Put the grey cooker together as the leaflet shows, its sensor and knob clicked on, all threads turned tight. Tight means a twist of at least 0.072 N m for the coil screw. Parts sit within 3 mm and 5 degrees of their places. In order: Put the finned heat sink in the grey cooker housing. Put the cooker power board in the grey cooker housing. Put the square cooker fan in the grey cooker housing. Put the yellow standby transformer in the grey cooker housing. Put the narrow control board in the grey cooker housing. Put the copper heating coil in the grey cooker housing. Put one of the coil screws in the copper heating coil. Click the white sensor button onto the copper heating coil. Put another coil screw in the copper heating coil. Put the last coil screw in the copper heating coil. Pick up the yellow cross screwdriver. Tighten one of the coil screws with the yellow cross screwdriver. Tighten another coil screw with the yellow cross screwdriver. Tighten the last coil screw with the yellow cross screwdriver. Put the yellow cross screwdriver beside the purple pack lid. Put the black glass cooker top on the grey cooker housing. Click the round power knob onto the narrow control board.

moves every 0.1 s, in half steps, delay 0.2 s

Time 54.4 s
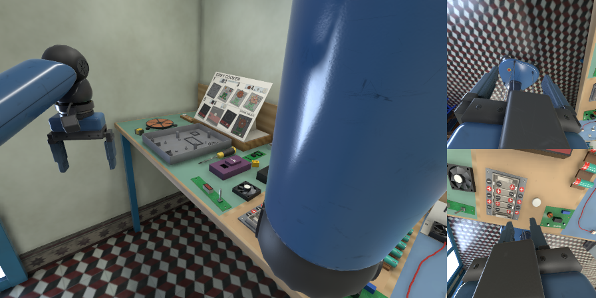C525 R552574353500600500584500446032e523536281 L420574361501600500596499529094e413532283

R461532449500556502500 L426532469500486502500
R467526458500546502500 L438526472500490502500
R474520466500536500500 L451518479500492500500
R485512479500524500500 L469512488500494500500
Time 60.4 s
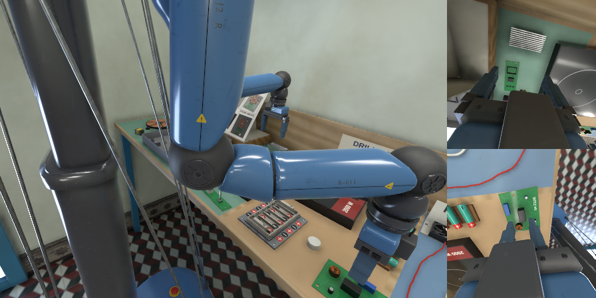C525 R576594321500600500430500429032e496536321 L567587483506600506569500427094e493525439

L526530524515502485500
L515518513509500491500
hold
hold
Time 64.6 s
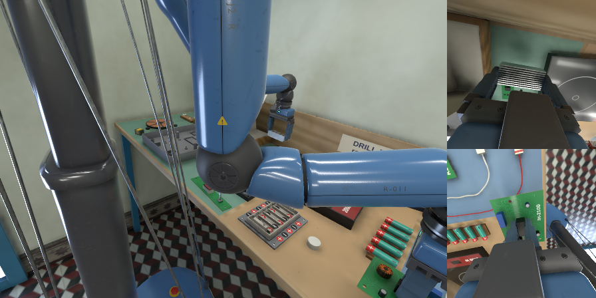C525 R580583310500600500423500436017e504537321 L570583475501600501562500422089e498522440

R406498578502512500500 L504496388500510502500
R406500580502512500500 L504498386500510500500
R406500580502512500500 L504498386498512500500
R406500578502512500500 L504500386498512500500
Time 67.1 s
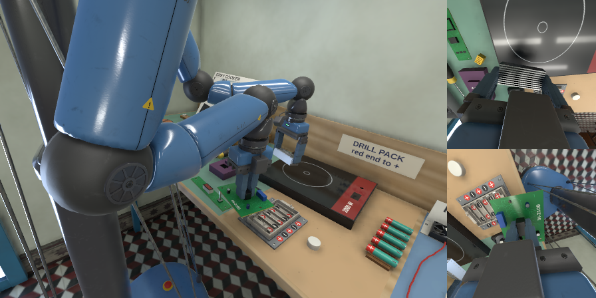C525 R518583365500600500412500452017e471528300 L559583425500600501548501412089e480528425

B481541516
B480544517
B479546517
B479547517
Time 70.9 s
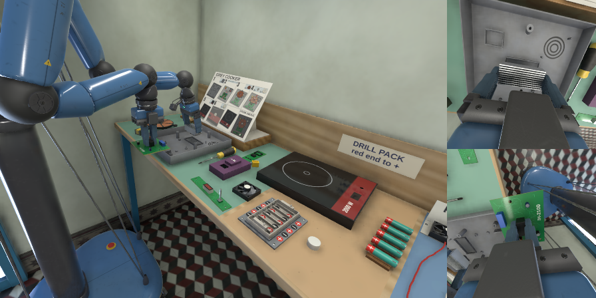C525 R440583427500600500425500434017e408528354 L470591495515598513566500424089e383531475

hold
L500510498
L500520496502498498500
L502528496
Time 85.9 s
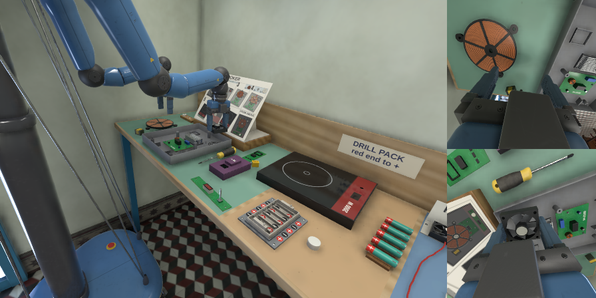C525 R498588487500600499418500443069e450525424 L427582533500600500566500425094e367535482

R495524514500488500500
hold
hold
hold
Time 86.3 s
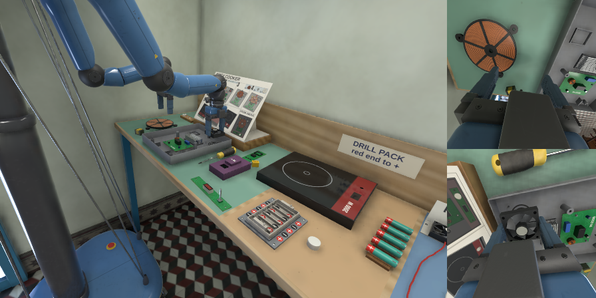C525 R497594491500600500424500435069e451523427 L428582533500600500566500425094e367535482

R498508500502500500500
R498518500
R498528500
R500532500
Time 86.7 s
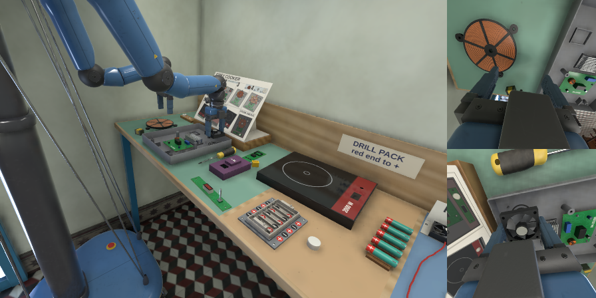C525 R497596491500600500424500435069e451523427 L427582533500600500566500425094e367535482

R500532500
R500528500
R500522500
R500518500
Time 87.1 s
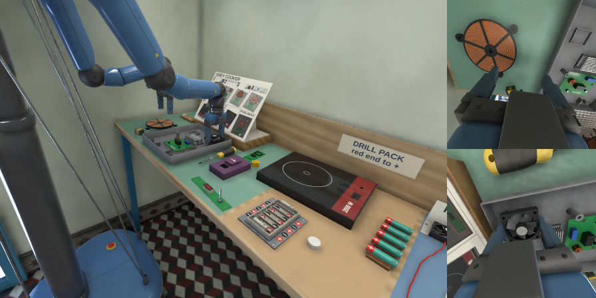C525 R497603491500600500424500435069e452522428 L428582533500600500566500425094e367535482

R500514500
R500510500
R500504500
hold
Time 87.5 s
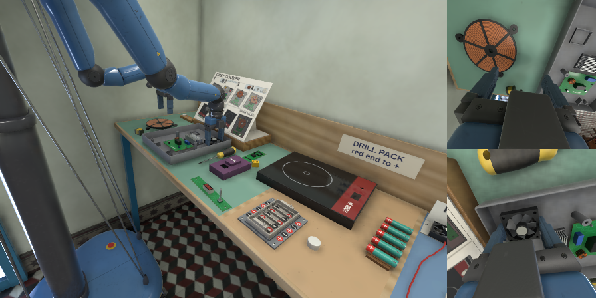C525 R497606492500600500424500435069e453521430 L428582533500600500566500425094e367535482

hold
R498500500500500500510 L479500485500492500460
R500500500500500500508 L454500469500484500500
L433500455500480500500
R498496498500498500500 L420502446500476500500
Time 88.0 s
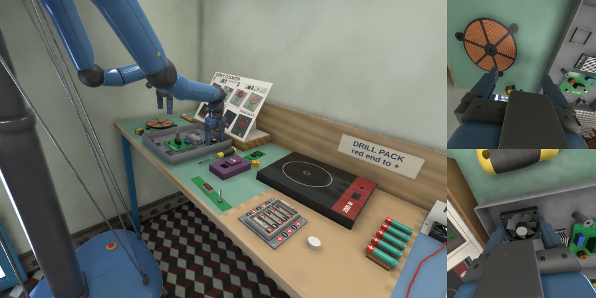C525 R497606492500600500424500435069e453521430 L424583530500600500569500428094e363536478

R498468498500494500500 L418506444500472500500
R500438498500490500460 L423514449500472500500
R500416494500482500460 L439530458500476500500
R501408486500474500471 L454542469500480500500
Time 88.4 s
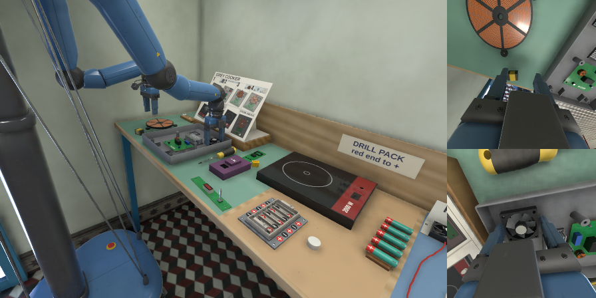C525 R497602491500600501426501432070e451523427 L408583519500600500582500442054e347536465

R500426468500462500500 L467544480500484502500
R501452450498450502500 L479538487500488502500
R501478434498440502500 L489522491500492500500
R501494422500432500500
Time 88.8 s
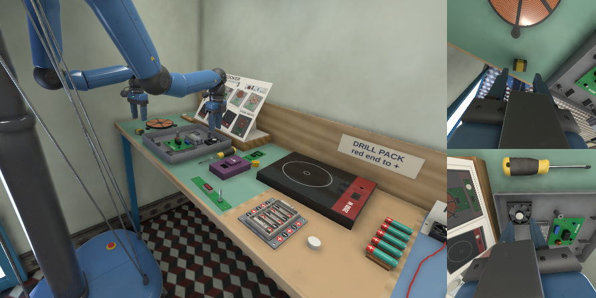C525 R496584486500600501444501417034e448527421 L398592513500600500589500455054e340535458

R500500416500430500500
R500500416498430500500
R500500418498430500500
R500502418500430500500
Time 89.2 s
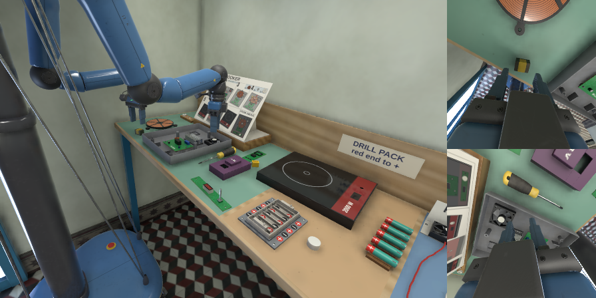C525 R497583469500600501492501400034e443532409 L397594512500600500590500457054e340535457

R502502420500430500500
R502502420498430500500
R500500418498430498500
R500500418500430498500
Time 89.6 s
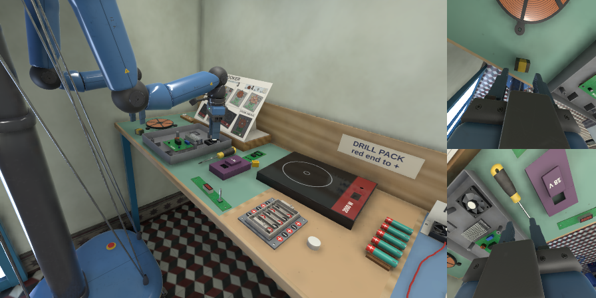C525 R497583449499600501550501413034e436535399 L397594512500600500590500457054e340535457

R500500418500430500500
R500500420498430500500
R502500420498428500500
R502502418500428500500
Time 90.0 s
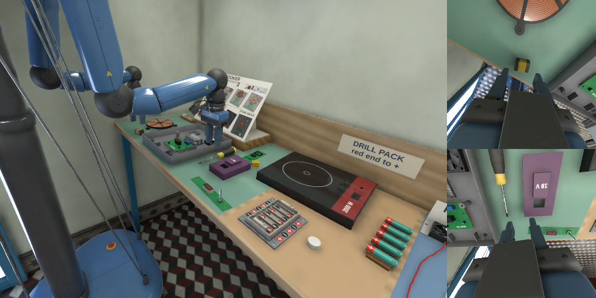C525 R497583433500600501583501445034e428536391 L397594512500600500590500457054e340535457

R502502418500430500500
R500504420498430498500
R499514428498430498500
R500526438498432500500
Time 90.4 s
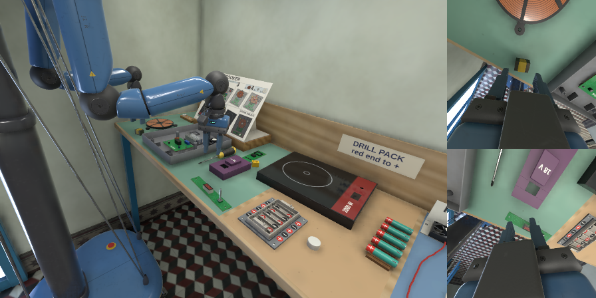C525 R497583415500600501600501495034e422536388 L397594512500600500590500457054e340535457

R501538450498438500500
R500544464500446500500
R500542474500456500500
R499532480500466498500
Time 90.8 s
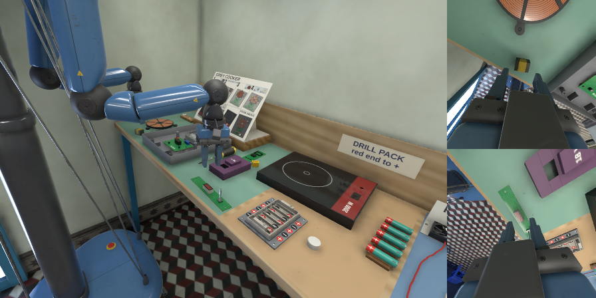C525 R497591402499600501588500547034e419536388 L397594512500600500590500457054e340535457

R499518488500482498500
hold
R500500500498500500500
hold
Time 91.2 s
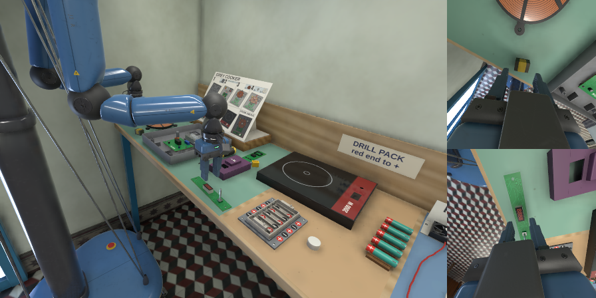C525 R497596399500600501580499560034e418536388 L397594512500600500590500457054e340535457

R500498502500500500500
R500500502 L502504500
R498512502 L502520502
R496522502 L502540504
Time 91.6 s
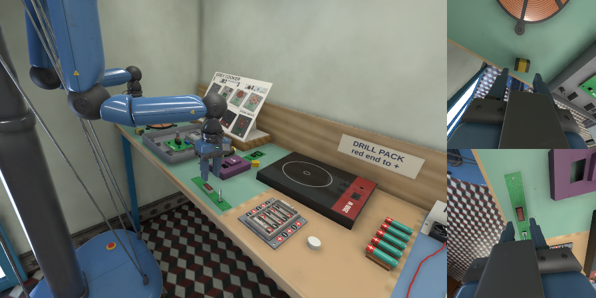C525 R497596399500600500580500560034e418536388 L397594512500600500590500457054e340535457

R496524504 L502548504
R496524504 L502548502
R498530502 L502538500
R498536500 L500526500
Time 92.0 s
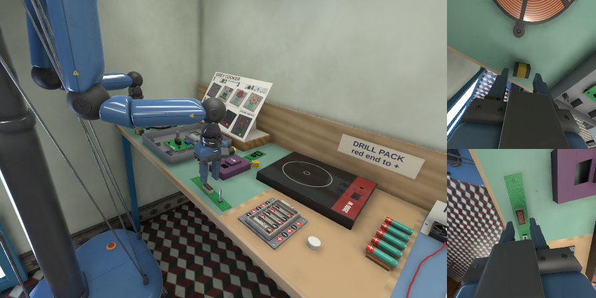C525 R496601400500600500580500560034e418536387 L398604513500600500590500457054e341535458

R500534500 L500514500
R500526500500500500478 L500504498500500500479
R500514500
hold
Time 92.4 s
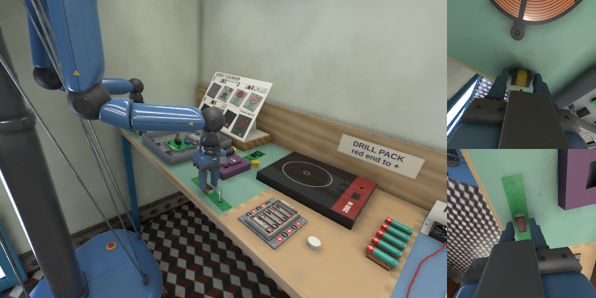C525 R496608400500600500580500560034e418536388 L398608513500600500590500457054e341535459

hold
hold
hold
hold
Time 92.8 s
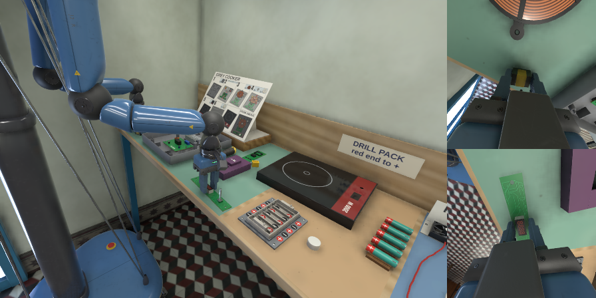C525 R496609400500600500580500560018e418536388 L398608513500600500590500457037e341535459

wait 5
R500494500 L500494500
R500476500 L500470500
R500456498 L500440500500502500500
R500436498 L504414500500504500500
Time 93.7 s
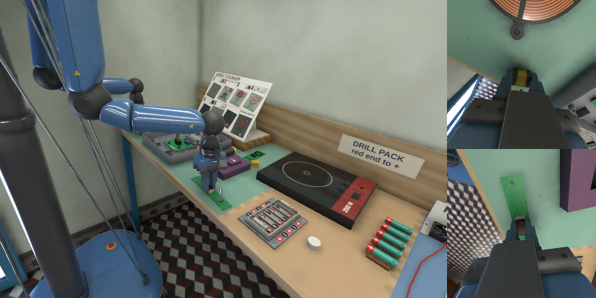C525 R496607400500600500580500560017e418536388 L398605513500600500590500457037e341535458

R500424500 L514404501500504500500
R500426500 L538418505500508500500
R500434500 L562444508500510500500
R502446500 L589470512500514500500
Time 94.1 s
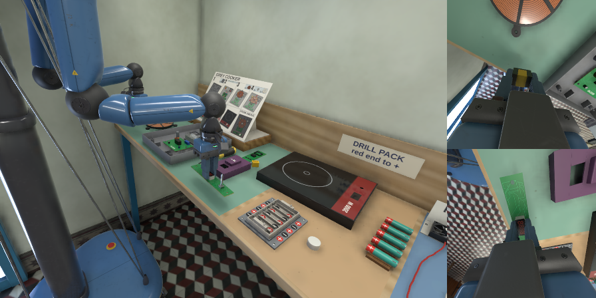C525 R496591400500600501580500560017e417536387 L402586513500600500588500453037e342535460

R502460500 L609488514500516500500
R502480500 L617496512500516500500
R500494500 L617498512500518500500
L617498512500518500500
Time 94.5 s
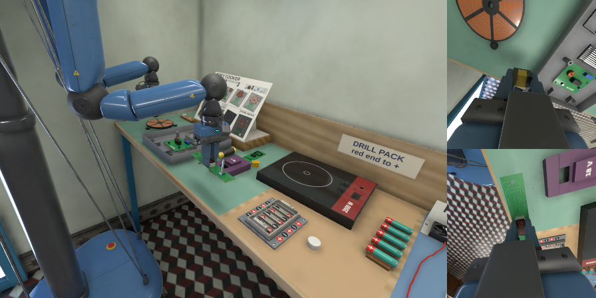C525 R496582400500600500580500560017e418536388 L427583516499600501582501442037e358536473

L617498512498516498500
L615500512498516498500
R500500500 L611504514500518498500
L595518511500516498500
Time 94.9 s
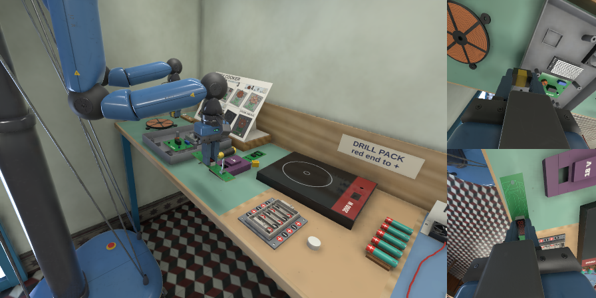C525 R496582400500600500580500560017e418536388 L453583519499600500573500432037e379532483

L574534509500514498500
L550540505500510498500
L532536504500508498500
L516522503
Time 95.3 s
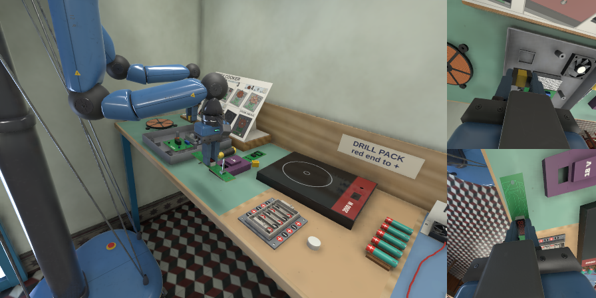C525 R496583400500600500580500560017e418536388 L467589520499600500567500426037e394524488

hold
hold
L498500500
L500502500
